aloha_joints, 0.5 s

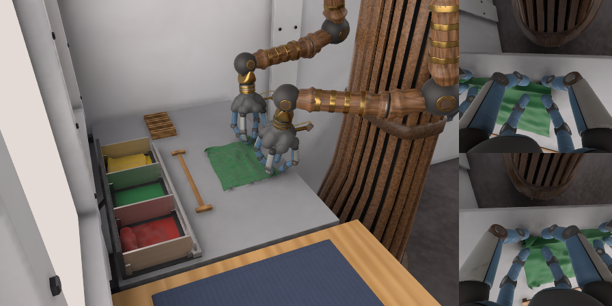R joints -23 -26 15 112 19 -86 -37, 347 -193 26, 0 21 -98, 70 69 15, 42, tips 0 -31 179, 31 0 179, 0 31 179, -31 0 179. L joints -31 -17 -2 108 9 -83 -12, 346 1 26, 0 -21 -98, -71 69 -15, 43, tips 0 31 179, 31 0 179, 0 -32 179, -31 0 179. Torso joints 605. Base. Camera 867 998 794, -29 -79 -54, -94 35 -2
[-0.543, -0.304, -0.040, 1.877, 0.164, -1.453, -0.214, 0.22, 0.000, 0.031, 0.179, 0.031, 0.000, 0.179, 0.000, -0.032, 0.179, -0.031, 0.000, 0.179, -0.405, -0.447, 0.268, 1.960, 0.327, -1.493, -0.646, 0.22, 0.000, -0.031, 0.179, 0.031, 0.000, 0.179, 0.000, 0.031, 0.179, -0.031, 0.000, 0.179, 0.605, 0.000, 0.000, 0.000]

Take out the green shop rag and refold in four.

[-0.502, -0.296, 0.020, 1.989, 0.286, -1.551, -0.297, 0.31, 0.000, 0.042, 0.179, 0.043, 0.000, 0.179, 0.000, -0.043, 0.179, -0.042, 0.000, 0.179, -0.369, -0.416, 0.339, 2.049, 0.457, -1.622, -0.691, 0.31, 0.000, -0.043, 0.179, 0.043, 0.000, 0.179, 0.000, 0.043, 0.179, -0.043, 0.000, 0.179, 0.605, 0.000, 0.000, 0.000]
